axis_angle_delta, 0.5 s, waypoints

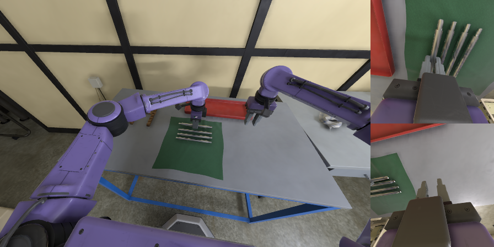R 552 -234 111, 0 0 -100, -2 -100 0, 26. L 569 16 31, 0 1 -100, -100 2 0, 13. Base. Head 8 48. Camera 128 9 528, 66 9 -74, 14 -99 0

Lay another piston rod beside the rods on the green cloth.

right position: 0.0 0.1 0.0
left position: -0.2 -0.1 -1.7; rotation: -0.99 -0.12 0.00 0.5; gripper: 2.8
base: 0.0 0.0 0.0
head: 0.0 -0.1
